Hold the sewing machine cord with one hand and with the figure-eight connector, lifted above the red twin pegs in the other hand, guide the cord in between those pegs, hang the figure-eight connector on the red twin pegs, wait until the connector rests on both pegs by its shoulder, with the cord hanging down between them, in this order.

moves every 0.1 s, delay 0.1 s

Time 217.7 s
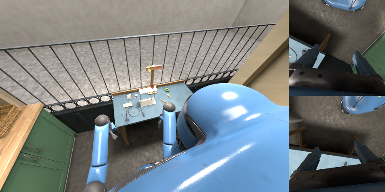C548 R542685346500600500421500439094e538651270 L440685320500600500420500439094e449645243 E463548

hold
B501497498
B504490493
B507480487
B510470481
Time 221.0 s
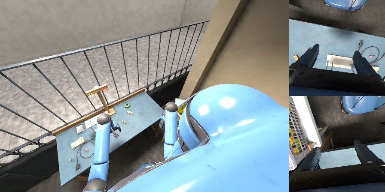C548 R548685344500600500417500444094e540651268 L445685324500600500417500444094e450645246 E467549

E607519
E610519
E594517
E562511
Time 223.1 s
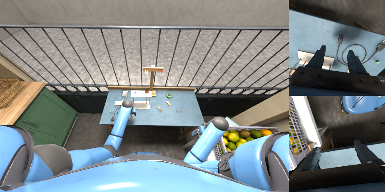C555 R603683300500600500400500501094e553649243 L471706348501599512400501495060e453648263 E501555

L496519501
L499509501501500501500
hold
hold
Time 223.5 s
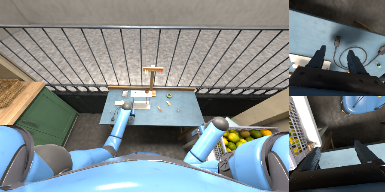C555 R603683300500600500400500501094e553649243 L469713348499599514400500495060e452648262 E501555

hold
hold
L500505500505500500482
L499512501510500500500
L499518502515500500500
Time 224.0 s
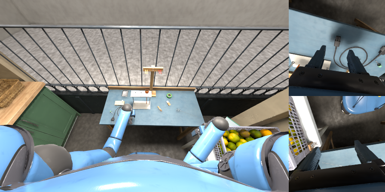C555 R603683300500600500400500501094e553649242 L469715348499598519400500495060e452648260 E501555

L499522502518500501500
L499523501517500501500
L500522501513501500500
L500517501507501500500
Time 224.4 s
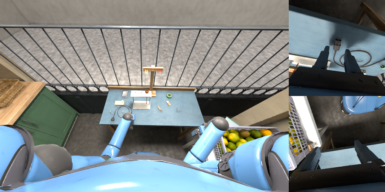C554 R603683300500600500400500501094e553649243 L469725349498591542400500495042e450649251 E501555

L500512501503500500460
L500506500501500500460
L500501500500500500460
hold
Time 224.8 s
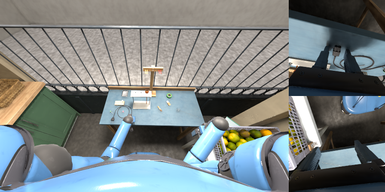C555 R603683300500600500400500501094e553649243 L469729349498589546400500495042e450649250 E501555

hold
hold
hold
L500500500500500500472
hold
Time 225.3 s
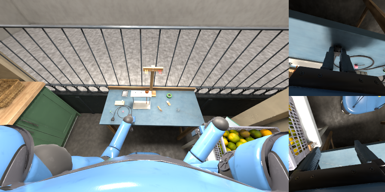C555 R603683300500600500400500501094e553649243 L469729349498589545400500495019e450649250 E501555

hold
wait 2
L498493500
L496485500
L494477501
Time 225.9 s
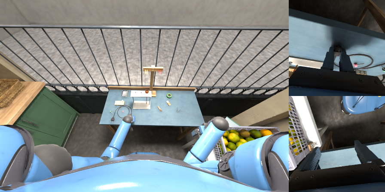C555 R603683300500600500400500501094e553649243 L468727349498589545400500495019e450649250 E501555

L492470501
L490460501
L488453502500499499500
L488453502499496496500
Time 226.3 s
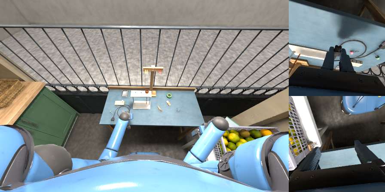C555 R603683300500600500400500501094e553649243 L464711350498589545400500495019e449649246 E501555

L489455502499491492500
L490457502498487488500
L491459502497484484500
L491459502496483482500
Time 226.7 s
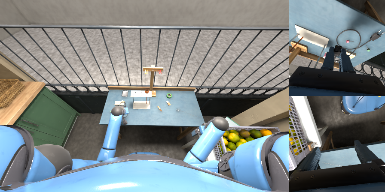C555 R603683300500600500400500501094e553649243 L459691350505590544403515480019e449649245 E501555

L490459502495483482500
L490457502495483482500
L490456502494484482500
L489454503493484482500
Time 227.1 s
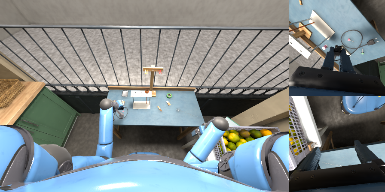C555 R603683300500600500400500501094e553649243 L455672351519589541420538454019e449649251 E501555

L489454503493485482500
L489453503495485482500
L488453503497485481500
L488454503500486480500
